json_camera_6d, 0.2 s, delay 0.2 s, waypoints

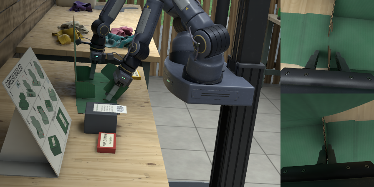R -222 -82 2142, -21 93 29, -11 -32 94, 2. L -130 8 1918, -55 81 21, -12 -32 94, 44. Base. Camera 637, 9 -95 -31
{"right": {"position": [-0.222, -0.082, 2.142], "rotation": [-0.971, -0.162, -0.173, -0.115, -0.318, 0.941], "gripper": 0.002}, "left": {"position": [-0.130, 0.008, 1.918], "rotation": [-0.825, -0.493, -0.277, -0.122, -0.323, 0.938], "gripper": 0.044}, "base": [0.000, 0.000, 0.000]}

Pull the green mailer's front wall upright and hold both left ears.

{"right": {"position": [-0.221, -0.078, 2.143], "rotation": [-0.970, -0.169, -0.174, -0.114, -0.313, 0.943], "gripper": 0.000}, "left": {"position": [-0.176, 0.011, 1.916], "rotation": [-0.868, -0.425, -0.258, -0.123, -0.320, 0.939], "gripper": 0.032}, "base": [0.000, -0.001, 0.000]}
